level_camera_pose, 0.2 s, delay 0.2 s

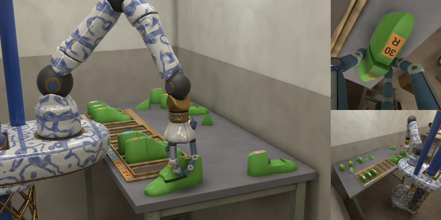R 35 547 1282, 2 100 -6, 50 -6 -86, 36, tips 0 -48 148, 10 11 149, -9 12 148. Base. Camera 1456, 0 27 96, 100 2 0
R509637570502600494550494414036t500500500i500500500m500500500 B500500500

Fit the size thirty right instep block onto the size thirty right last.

R509639570502600495550495414021t500523495i495485495m506485494
